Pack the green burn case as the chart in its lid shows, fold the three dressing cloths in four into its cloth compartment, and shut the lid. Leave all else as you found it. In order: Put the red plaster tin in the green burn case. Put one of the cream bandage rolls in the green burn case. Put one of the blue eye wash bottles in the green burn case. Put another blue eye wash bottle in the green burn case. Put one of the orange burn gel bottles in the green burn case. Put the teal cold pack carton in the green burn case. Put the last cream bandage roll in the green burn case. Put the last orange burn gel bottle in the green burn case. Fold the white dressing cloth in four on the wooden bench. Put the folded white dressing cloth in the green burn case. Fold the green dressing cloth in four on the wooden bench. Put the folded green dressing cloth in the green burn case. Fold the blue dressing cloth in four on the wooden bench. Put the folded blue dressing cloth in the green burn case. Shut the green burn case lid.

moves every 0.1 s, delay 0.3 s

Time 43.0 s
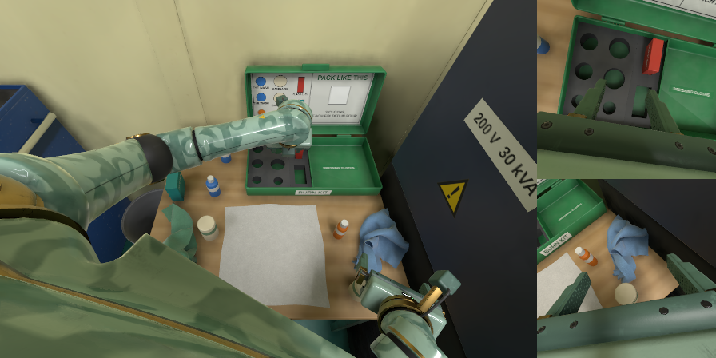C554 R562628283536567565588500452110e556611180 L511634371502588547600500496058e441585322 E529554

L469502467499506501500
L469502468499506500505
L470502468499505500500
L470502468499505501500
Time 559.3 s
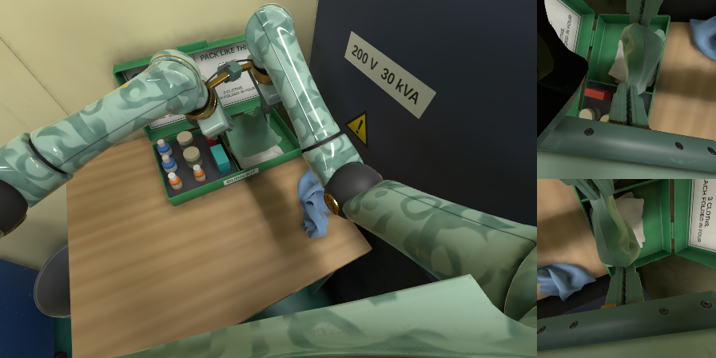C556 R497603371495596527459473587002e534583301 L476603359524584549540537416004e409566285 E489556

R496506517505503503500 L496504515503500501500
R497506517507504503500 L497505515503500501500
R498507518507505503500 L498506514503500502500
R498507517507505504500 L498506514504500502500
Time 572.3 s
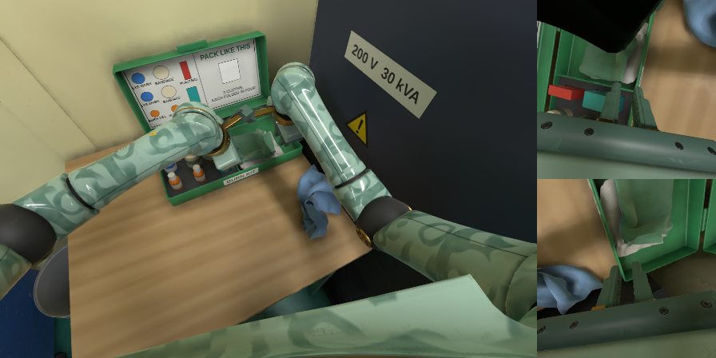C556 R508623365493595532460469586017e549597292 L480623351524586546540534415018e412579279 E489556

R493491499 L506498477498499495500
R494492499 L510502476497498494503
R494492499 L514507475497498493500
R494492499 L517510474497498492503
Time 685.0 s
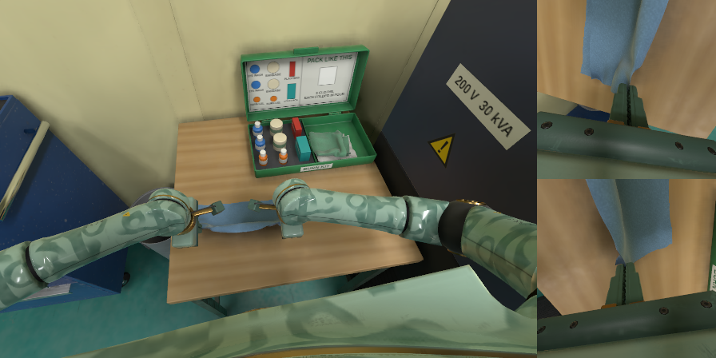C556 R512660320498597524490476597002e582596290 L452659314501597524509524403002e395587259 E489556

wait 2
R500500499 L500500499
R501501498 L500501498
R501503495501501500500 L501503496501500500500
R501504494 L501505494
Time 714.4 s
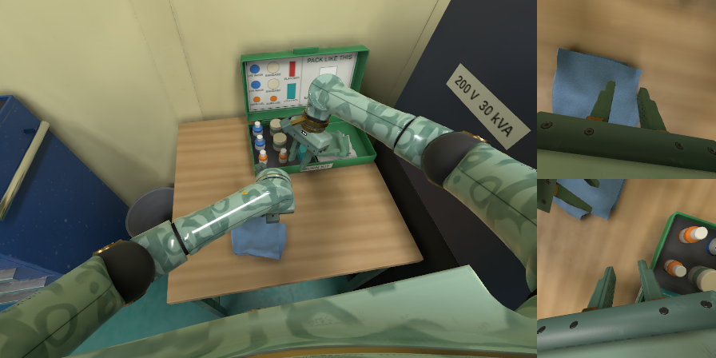C556 R520642357477595482437500578033e574577310 L501660327498597524600500509033e444595271 E489556

L504506507498500499500
L503505506
L503504505498500500500
L502503504
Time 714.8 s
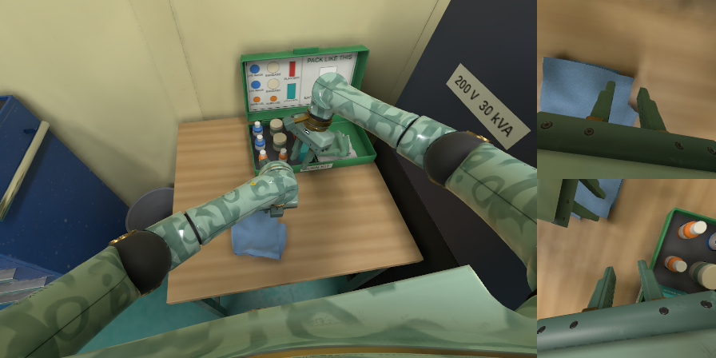C556 R522641358475595481439500579033e575576310 L504663331498598520600500509033e450592274 E489556

L501501502
hold
L500500500
hold
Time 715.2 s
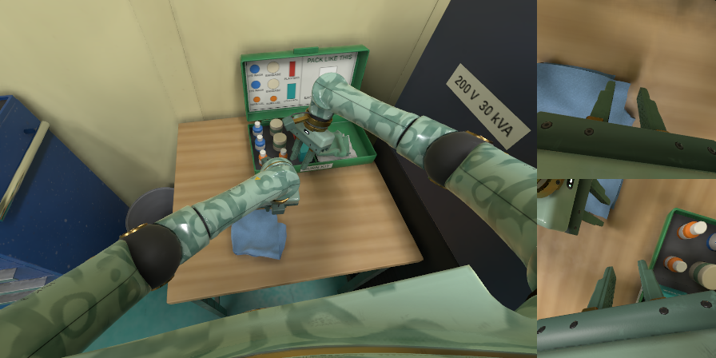C556 R521641358476595481439500579033e575576310 L505664333498598518600500509033e455589276 E489556

hold
L500502500
L500505500
L501507499499501499500
L501509499
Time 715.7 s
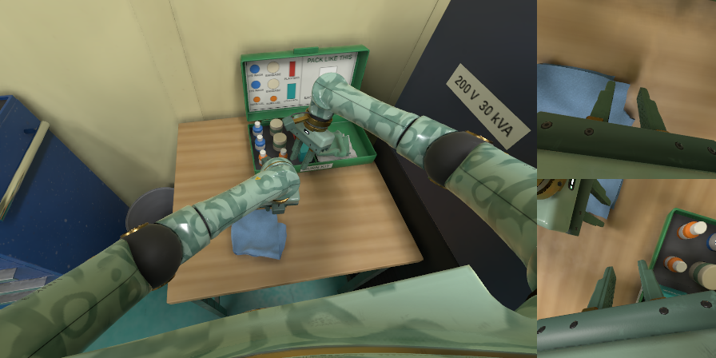C556 R521641358476595481439500579033e575576310 L505664334498598518600500509033e456589276 E489556

L500510500
L500509500
L501507500
L501505499e503496502
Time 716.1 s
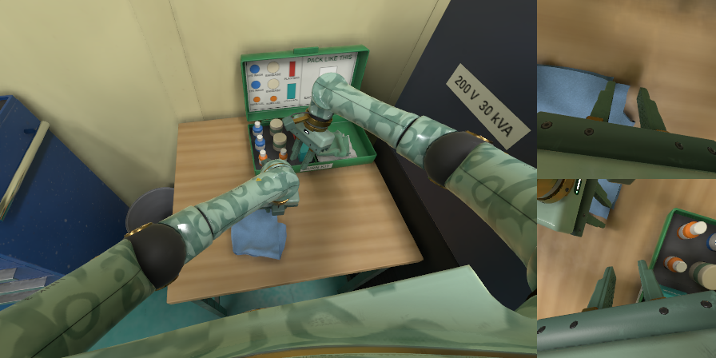C556 R521641358476595481439500579033e575576310 L505667334499599517600500508033e458589276 E489556

Le500496504
L499502500
hold
hold
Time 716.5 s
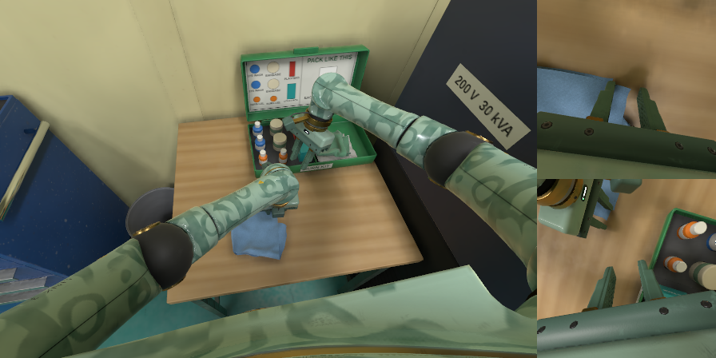C556 R521641358476595481439500579033e575576310 L505670334499599517600500508033e460588276 E489556

L499502499500500500496
hold
hold
L499502499500500499495
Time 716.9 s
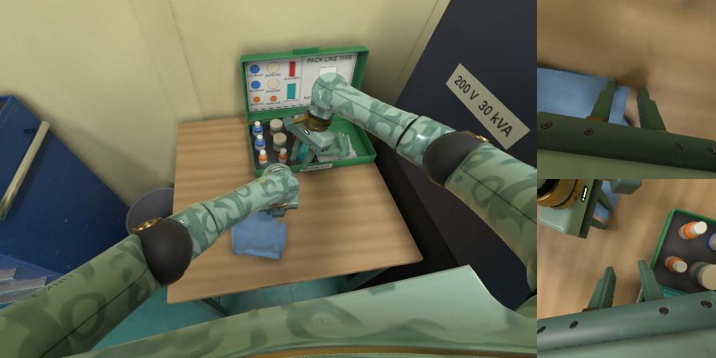C556 R521641358476595481439500579033e575576310 L505671334499599517600500508033e460587277 E489556

hold
hold
hold
L499502499500499500495
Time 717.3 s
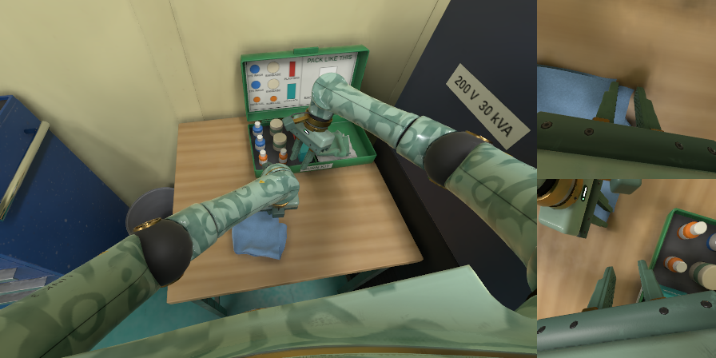C556 R521641358476595481439500579033e575577310 L505671334499598517600500507024e460587277 E489556

hold
hold
L499502499
hold
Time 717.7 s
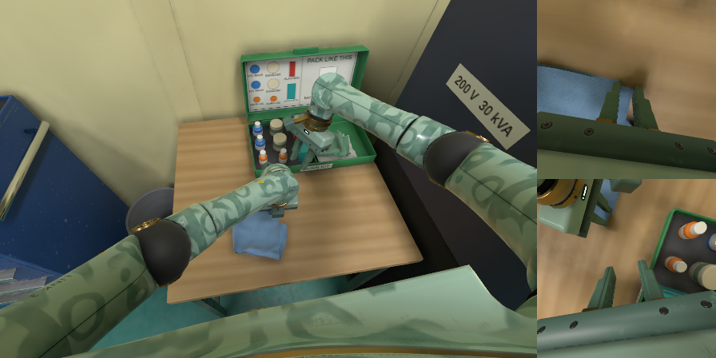C556 R521641358476595481439500579033e575577310 L505671334499598517600500508019e460587277 E489556

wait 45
L499502499500500500495
hold
L499502499
hold
hold
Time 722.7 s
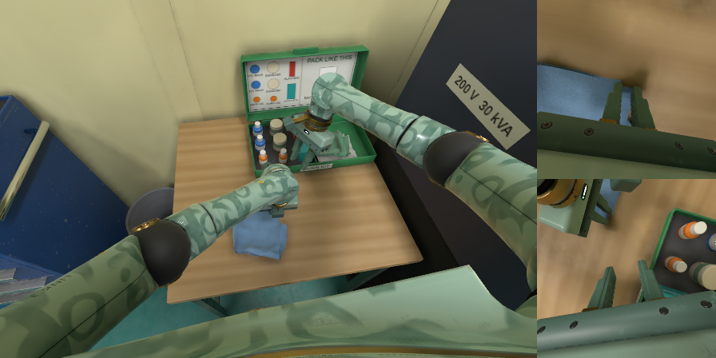C556 R521641358476595481439500579033e575576310 L505671334498598517600500508014e459587277 E489556

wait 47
L499501499500500499497
hold
L500500500499500500497
hold
L500501500500500500497
hold
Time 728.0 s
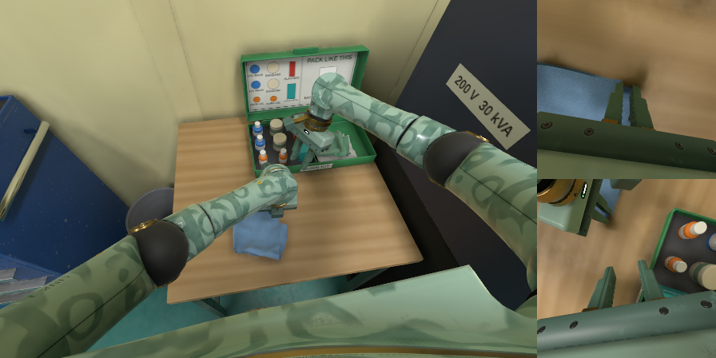C556 R521641358476595481439500579033e575576310 L505671334499598518600500508011e458588276 E489556

hold
hold
hold
L499500499
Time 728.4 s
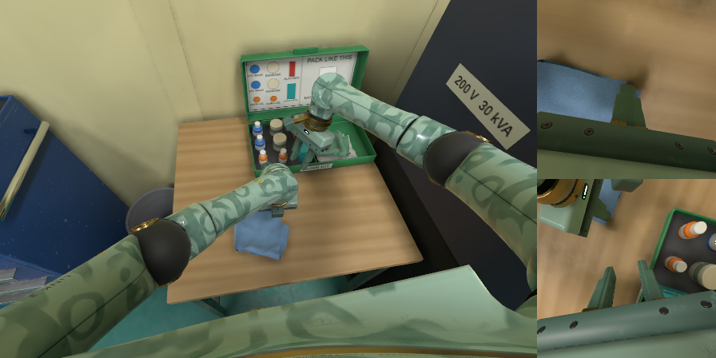C556 R521641358476595481439500579033e575576310 L505671334499599517600500508000e459587277 E489556

L500499499
L500497499499500501500
L501496499498500501509
L501495500498500502500
L501495500498500502509
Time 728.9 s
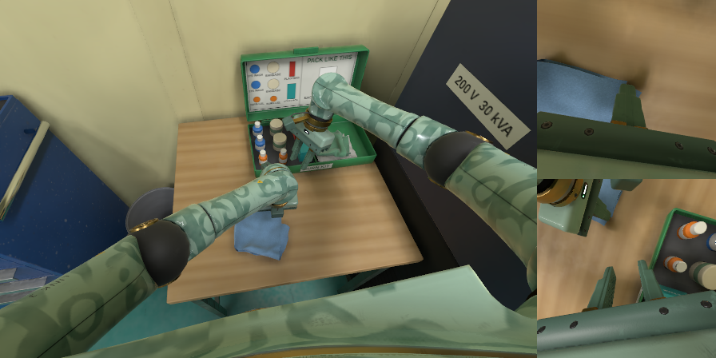C556 R521641358476595481439500579033e575576310 L505670334499599517600500508000e459587276 E489556

L501496499e503494504
L500497499499500500508e500496504
Le499499502
hold
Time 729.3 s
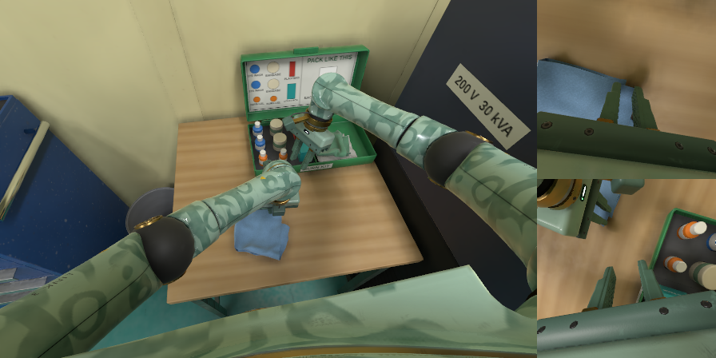C556 R521641358476595481439500579033e575576310 L505669334496599514600503508018e461586277 E489556

hold
hold
hold
hold
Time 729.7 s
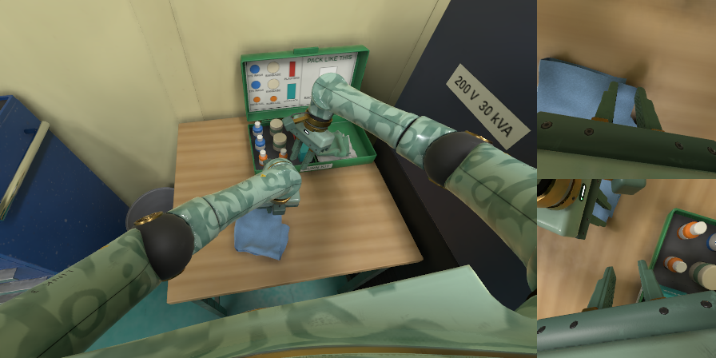C556 R521641358476595481439500579033e575577310 L505668333496599513600503508026e461585278 E489556

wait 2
L501499500e499494506
Le498490509
Le499489510
Le499489509
Le500489508
Le502489507
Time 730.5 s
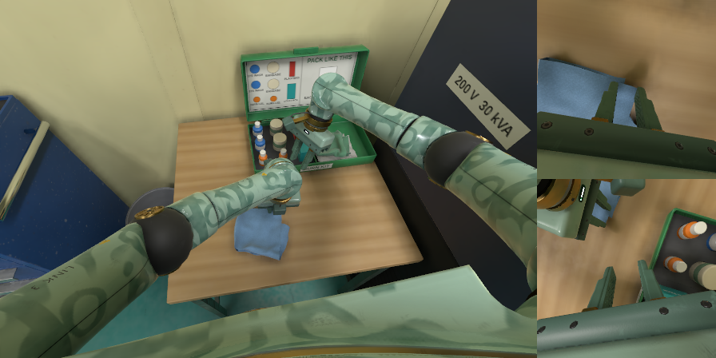C556 R521641358476595481439500579033e575576310 L505668333496599514600503508026e460582281 E489556

L500500499
L500501499500500501500
L500502499
L500503499
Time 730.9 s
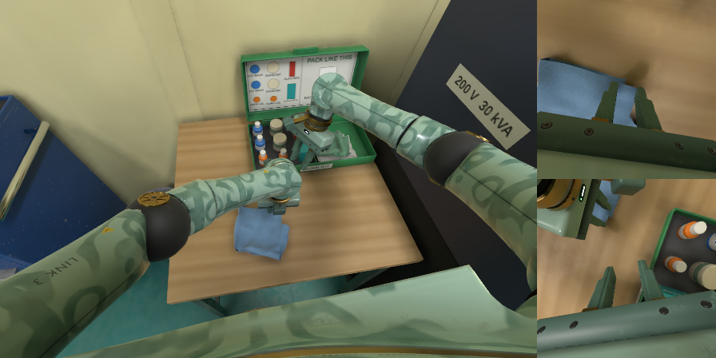C556 R522641358476595481439500579033e575576310 L505668333496599513600503508026e461578283 E489556

L500504499
L500504499
L500503500
L500503500
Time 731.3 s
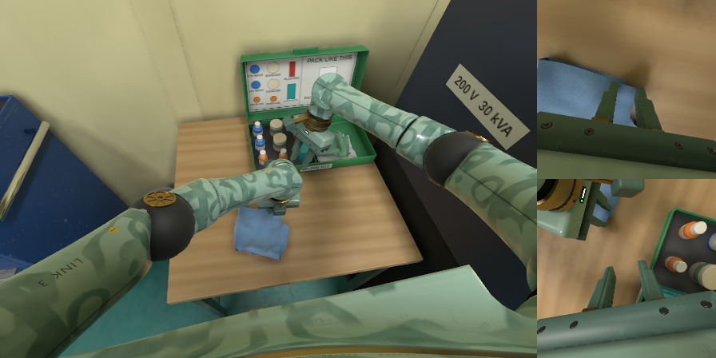C556 R521642358476595481439500579033e575577310 L505669333495599513600504508026e462578283 E489556

L500502499
L500502499
hold
hold
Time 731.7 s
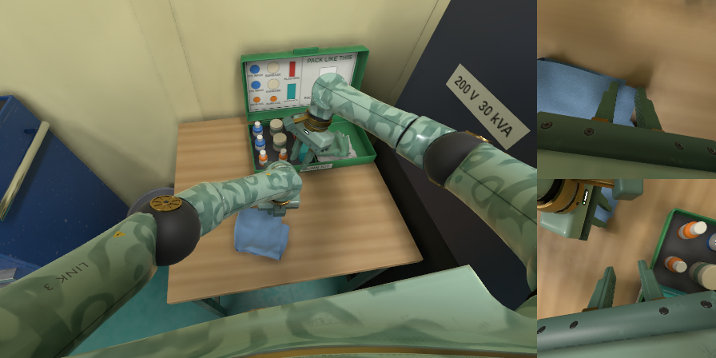C556 R521641358476595481439500579033e575577310 L505671333495599513600504508026e464579281 E489556

L498502499500499500496
L497502499500499500493
L496502499
L496502499500500500495
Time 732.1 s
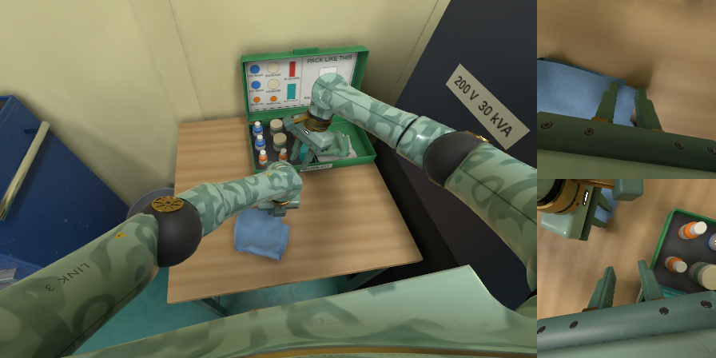C556 R521642358476595481439500579033e575577310 L505671333495599513600504508026e464579281 E489556

L495502499
L496502499
L496502499500500501497
hold
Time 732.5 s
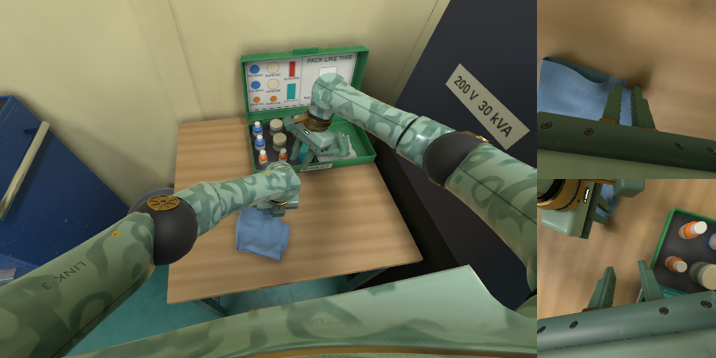C556 R521642358476595481439500579033e575577310 L504671333495599513600503508015e463579282 E489556

hold
hold
L498501500500500500497
hold
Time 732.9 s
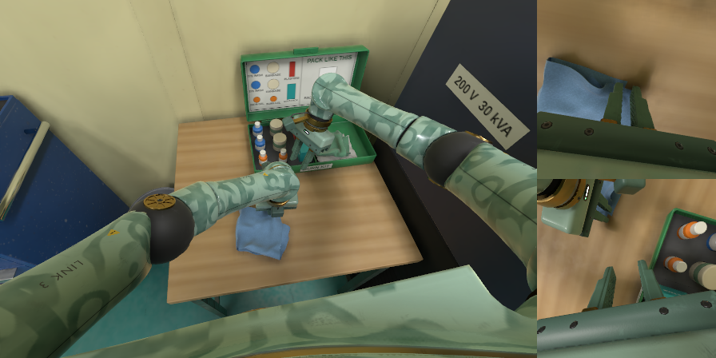C556 R521641358476595481439500579033e575577310 L504671333495599514600504508013e462579282 E489556

L499500499500500500497
hold
L500501499500500500497
hold
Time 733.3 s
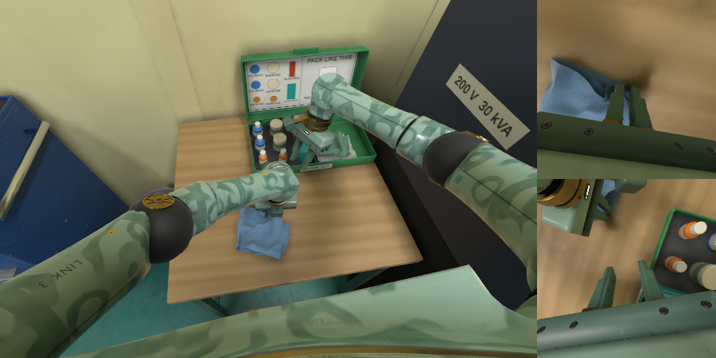C556 R521642358476595481439500579033e575577310 L503671333495599513600504508004e461579282 E489556

hold
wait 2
L499499500501500500507
L499497500
L499493500501501500500
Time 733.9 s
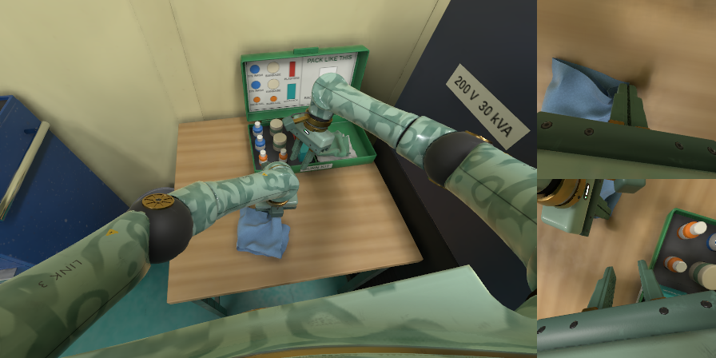C556 R521641358476595481439500579033e575577310 L503671333495599513600504508002e461579282 E489556

L498490500
L497488499501502500500
L498487499501502500500
L497486499502503500500
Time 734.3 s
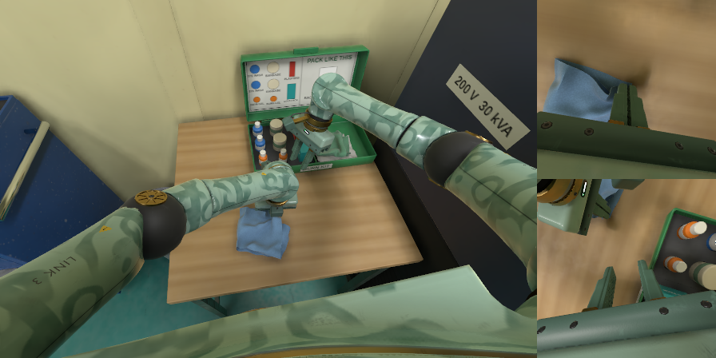C556 R521642358476595481439500579033e575577310 L503669333495599515600504507002e459579283 E489556

L496486499502503500500
L494486499501505500500
L493486499501506500500
L492486499501507500500e482489508
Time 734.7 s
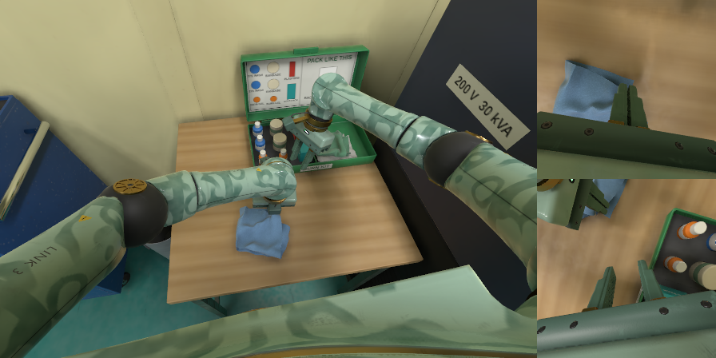C556 R521642358476595481439500579033e575577310 L501663333496598518600504504002e450576287 E489556

L491487498501507500500
L492489498501507500500
L494490499501506500500
L496492499501504500500
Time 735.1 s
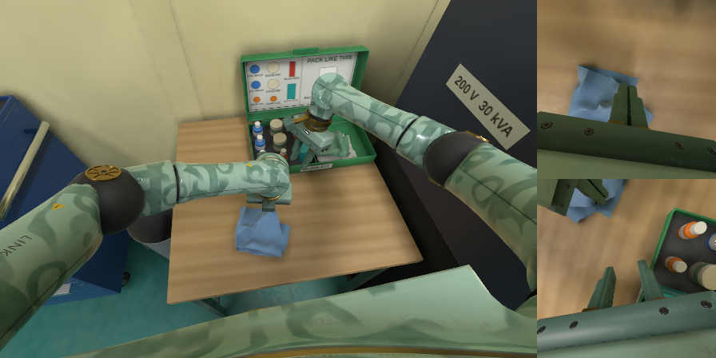C556 R521641358476595481439500579033e575577310 L499658332497598520600503495002e444573290 E489556

L497495499
L498498500500501500500
hold
hold
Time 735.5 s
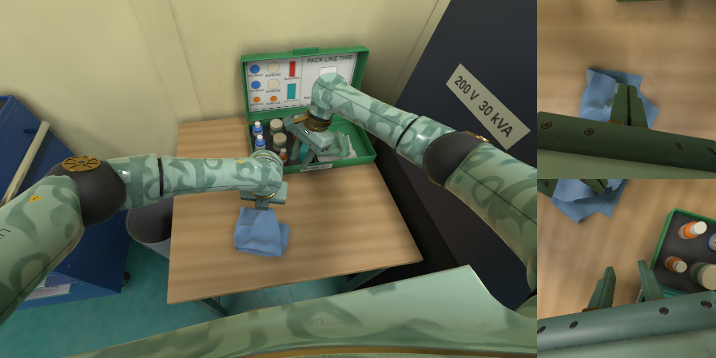C556 R521641358476595481439500579033e575577310 L496654332499598521599504488002e438570291 E489556

hold
hold
hold
hold
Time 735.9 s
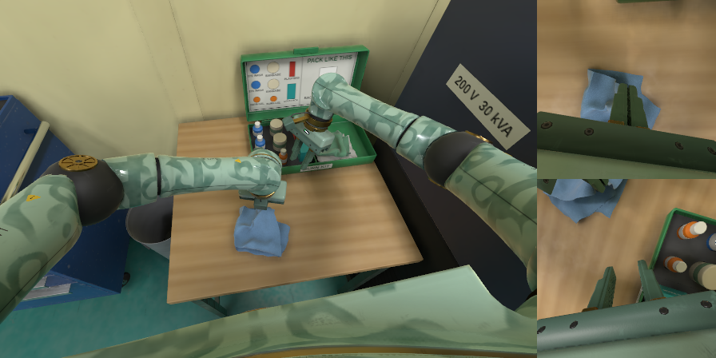C556 R521641358476595481439500579033e575576310 L496654332499598521599503487002e438570291 E489556

L499499499500501501500
R500500499500501500500 L498497498500503501500
R499500499 L495496498501506500500
R499500498501501499500 L493495498501508500500
R498500498501502499500 L491493498502510500500
R499501497501502499500 L490492498502511500500
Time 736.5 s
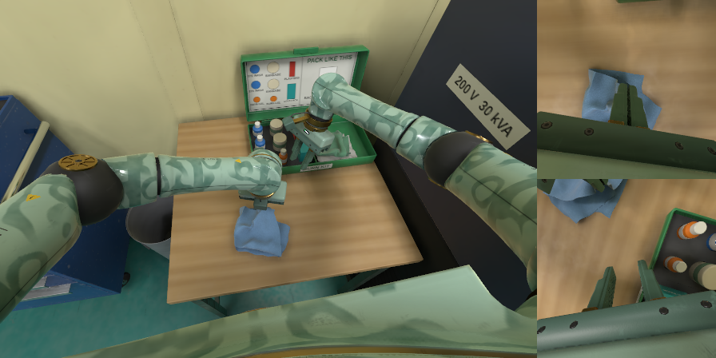C556 R521641358475595481439500579033e575577310 L496654332499598521599504486002e437569292 E489556

R499500497500502499500 L489492497501511501500
R498500498500502499500 L490492497501512501500
R498500498501502499500 L490492497502512501500
R498501497501502499500 L489493497502512500500
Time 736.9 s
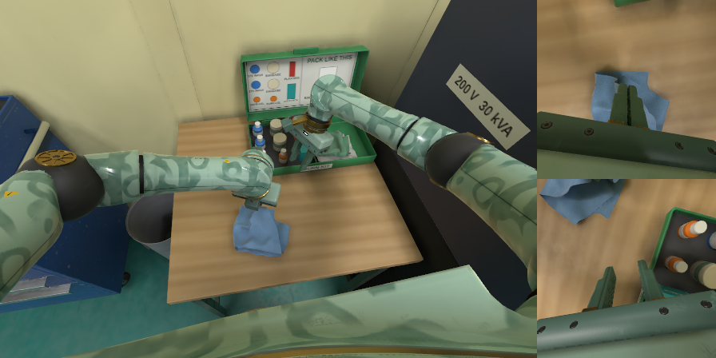C556 R521642357476596483441500581033e576577309 L492651331502597524596505472002e431567292 E489556

R499500497501503499500 L489493497501512500500
R498500498 L490492497501512500500
R498501498501502499500 L490492497502512501500
R498501497501502499500 L489493497502512501500
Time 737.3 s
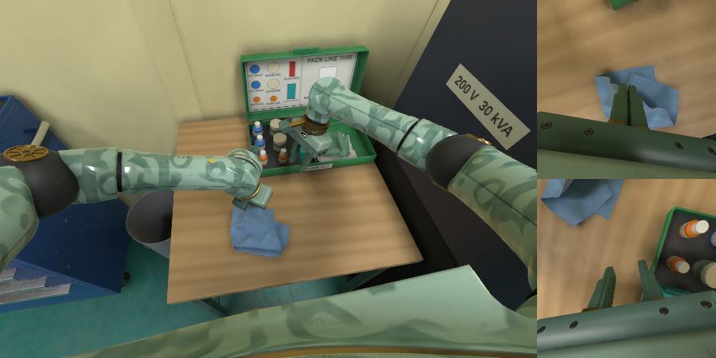C556 R520642356477596484443500582033e577577309 L487648330506597525589506454002e422564291 E489556

R498502496501503499500 L488494497502512500500
R497503495500504499500 L488494497502512500500e484492497
R495505494501505498500 L487496498502512500500e484492497
R493505493501505498500 L486498498502512500500
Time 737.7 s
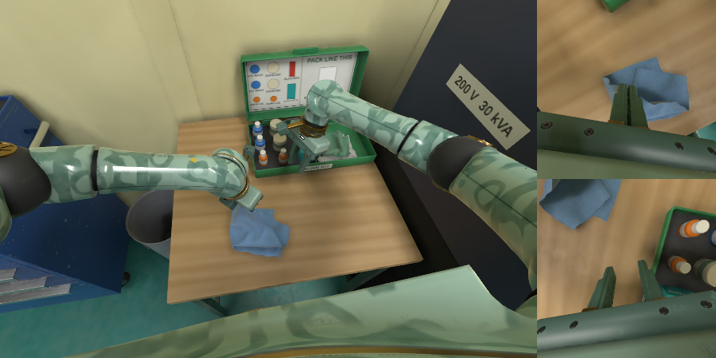C556 R519643355478597487446500584033e577578308 L483645329510596526579508440002e415562290 E489556

R492506491501505497500 L486499497502512499500
R492506491501506497500 L485498498502512499500
R492507491502506497500 L485499498502513499500
R492507491502506498500 L485499498503513499500
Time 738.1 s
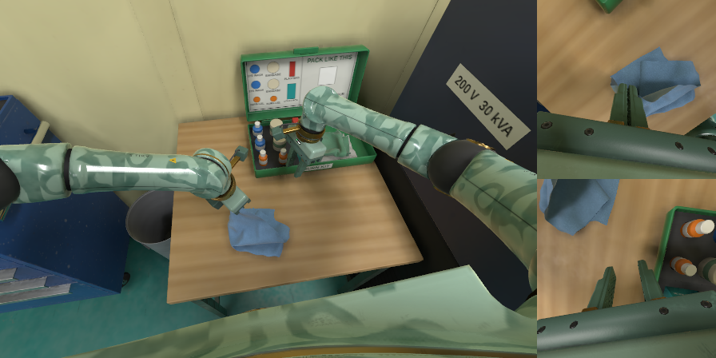C556 R517644353479597489451500587033e577579307 L478643328514595527569510428002e409559289 E489556

R492507491501506498500 L486499497503512499500
R492507491501506497500 L485499497502512499500
R492507491501506497500 L485499498502513499500
R492507491501506497500 L485499498502513499500
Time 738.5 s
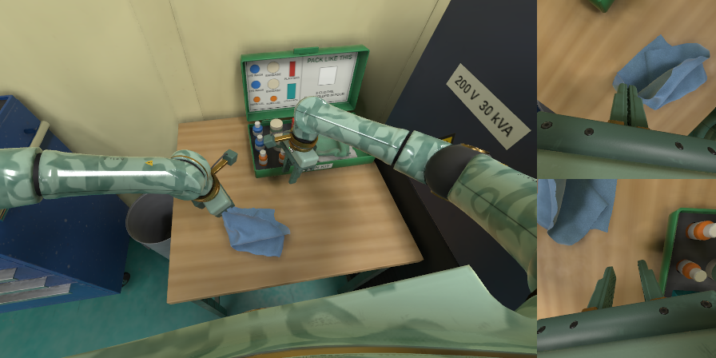C556 R514647349483598492459500591033e576581306 L472643327521594527555512417002e402558285 E489556

R492507491501506497500 L486500497503512499500
R492507491502506498500 L486500497503512499500
R493507491502505498500 L486500498502511499500
R493507492501505498500 L488499499501510499500
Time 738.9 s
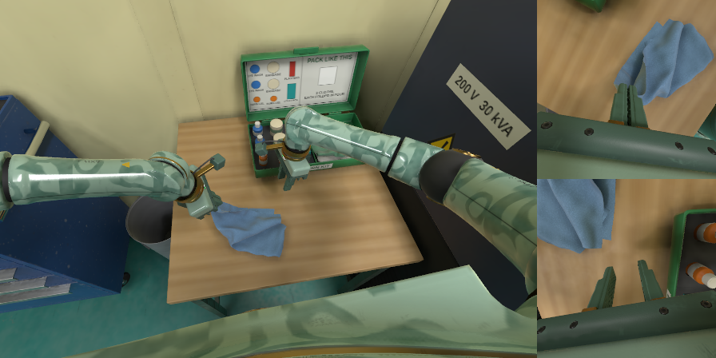C556 R511651346486599495467501595033e574583306 L466643326527593526539514409002e395556282 E489556

R494506494500504498500 L490500499501507500500
R495506495500504498500 L491501499501505500500
R495505495501503498500 L493502499501504499500
R495505495501503498500 L494502499500503499500
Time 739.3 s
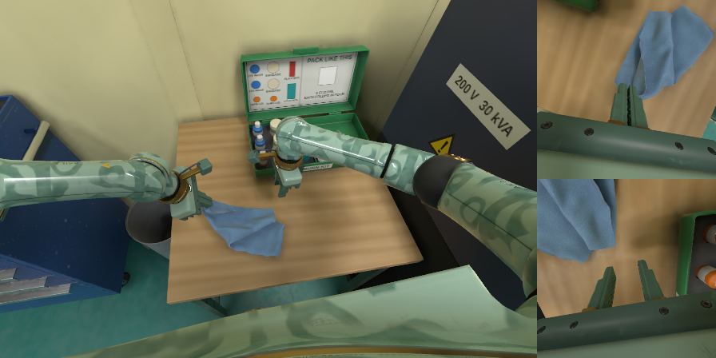C556 R508654342489599498475500597033e572585305 L460643326532592524524517404002e390555279 E489556

R495505495500503499500 L494502499500503499500
R495505496500503499500 L494501500
R495505495500503499500 L494502500500502499500
R496505495501503498500 L494502499500502499500
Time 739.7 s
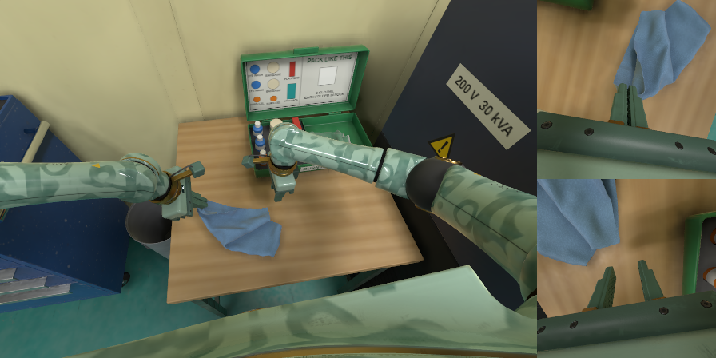C556 R505656340492600499480500598033e570586304 L457644325535591523518517403002e389554277 E489556

R497505496 L495502499500502499500
R496504497500502499500 L496501499500502499500
R497503497 L497501499500502500500e500497501
R498502498
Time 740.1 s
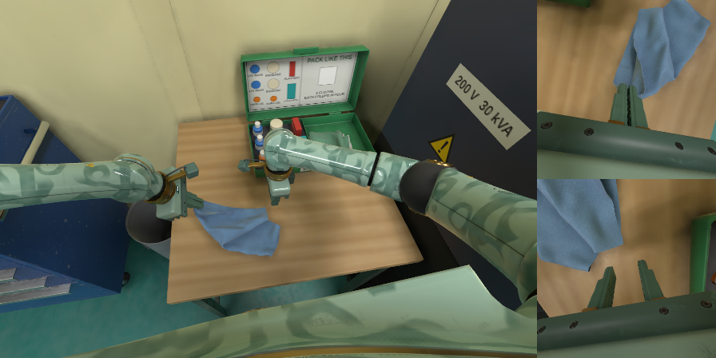C556 R503659338494600499484500599033e567587303 L454644325537590522516517403002e387554276 E489556

L500500500
hold
hold
hold
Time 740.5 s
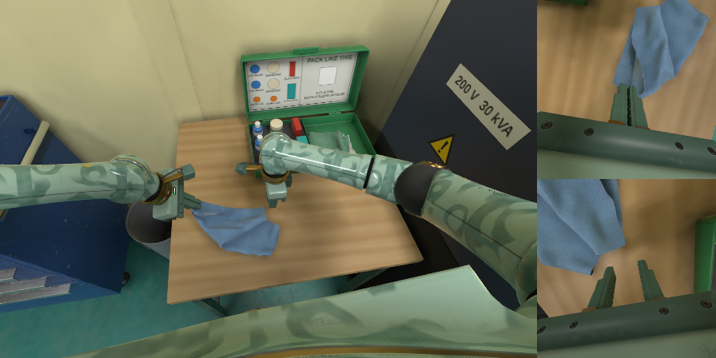C556 R502660337495600499486500599033e565588303 L453645325537590521513517402002e387554275 E489556

hold
R499500499500500500503
R497502499500500500505
R494505498
R491507497501500499500
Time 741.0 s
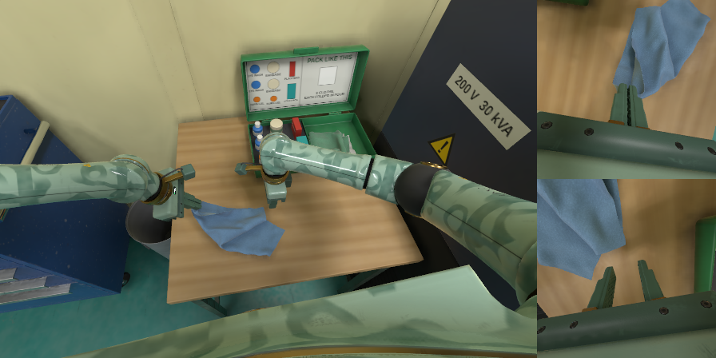C556 R502660337495600499486500599033e565588303 L453645325537590521513517402002e387554276 E489556

R489509496
R488509495
R488509496500500499500
R490508497500500499503
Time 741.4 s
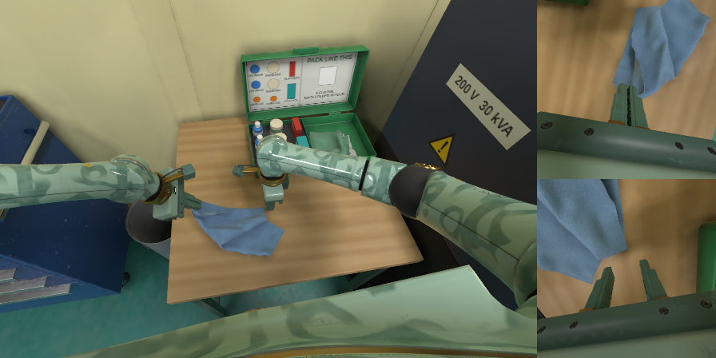C556 R499663337495600500486500599038e561589302 L453645325537590521513517402002e387554276 E489556

R493505497
R495503498
hold
hold
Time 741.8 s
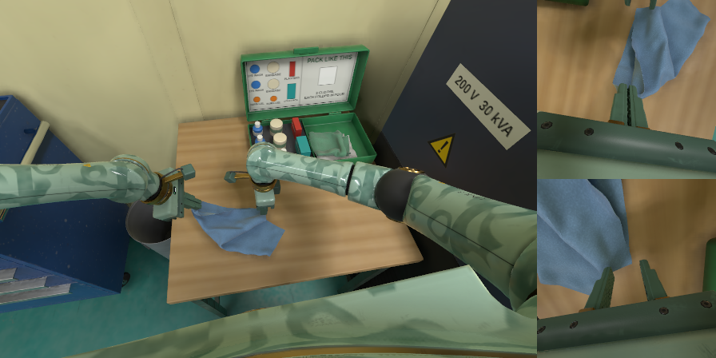C556 R495666335497600500486500599038e557590302 L453645325537590521513517402002e387554276 E489556

R500500499
hold
hold
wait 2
R500500500501500500500
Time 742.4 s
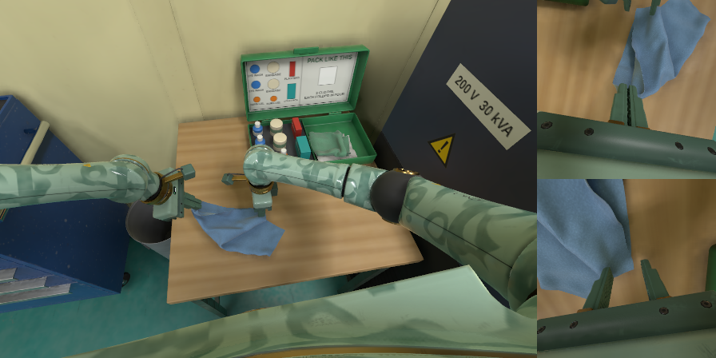C556 R494667335496600500486500599041e555590301 L453645325537590521513517402002e387554276 E489556

R500501500502500500500
R500502500503500500500
R499502501504500501500
R499502501505501501500
R499502501505501501500
R499502500505500501500
